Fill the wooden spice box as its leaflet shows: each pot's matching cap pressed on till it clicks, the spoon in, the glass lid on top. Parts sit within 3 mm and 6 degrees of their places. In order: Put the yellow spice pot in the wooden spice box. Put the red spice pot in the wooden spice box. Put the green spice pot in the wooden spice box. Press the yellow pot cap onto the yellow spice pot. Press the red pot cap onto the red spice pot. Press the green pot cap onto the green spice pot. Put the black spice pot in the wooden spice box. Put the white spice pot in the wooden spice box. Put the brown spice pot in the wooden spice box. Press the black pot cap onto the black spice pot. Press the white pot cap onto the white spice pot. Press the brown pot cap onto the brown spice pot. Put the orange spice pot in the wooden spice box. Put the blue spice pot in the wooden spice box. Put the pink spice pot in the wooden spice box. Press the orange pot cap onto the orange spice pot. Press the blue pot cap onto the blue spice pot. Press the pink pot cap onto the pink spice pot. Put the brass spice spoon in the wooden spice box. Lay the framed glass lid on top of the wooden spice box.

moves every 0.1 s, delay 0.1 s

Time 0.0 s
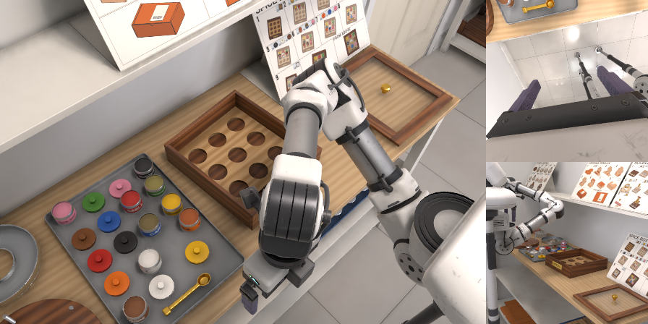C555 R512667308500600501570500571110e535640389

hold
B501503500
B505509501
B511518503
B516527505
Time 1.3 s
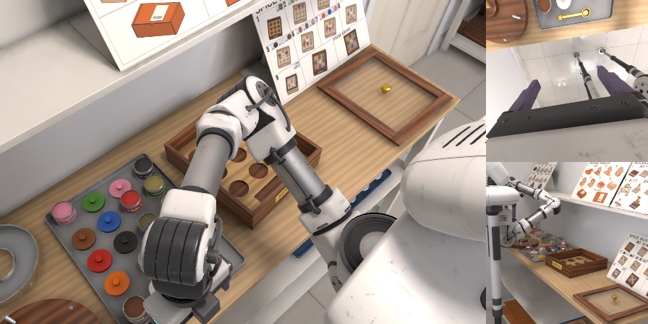C555 R479667295500600501568499573110e500640376

hold
hold
hold
hold
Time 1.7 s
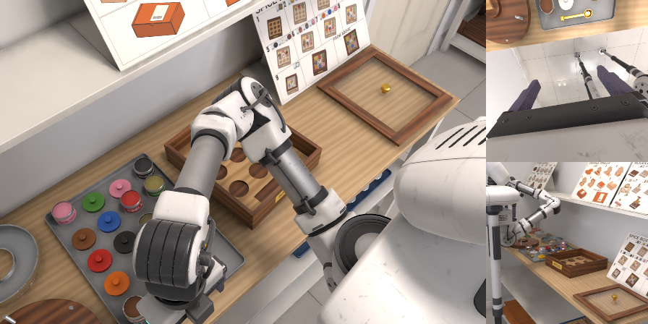C555 R479667295500600501568500573110e499640376

R497504510500502500500
R494510521500504500460
R491519533500506500460
R489526540500507500460e522524530
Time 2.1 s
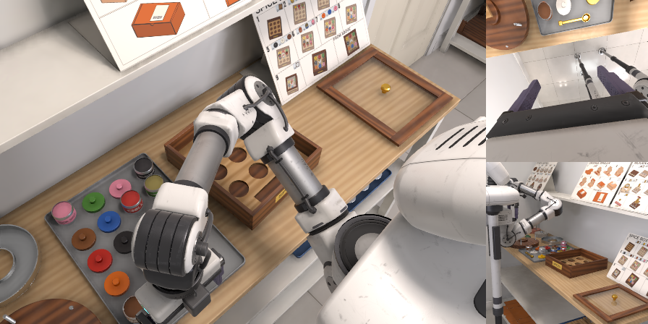C555 R477671303500600501572500570102e502645382

R488529544500508500464e535515531
R488530544500509500500e536514528
R489530543500509500500e538510524
R488531543500508500500e538509521
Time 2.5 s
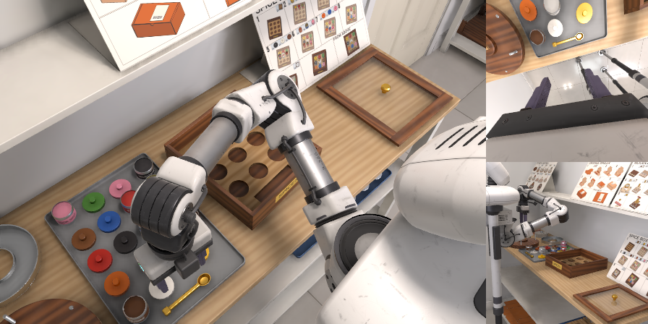C555 R472684321500600500580500560066e517652394

R488531544500508501500e534513518
R488531544500508501500e528518516
R488531544500508500500e530508511
R488530544500508500500e529505509
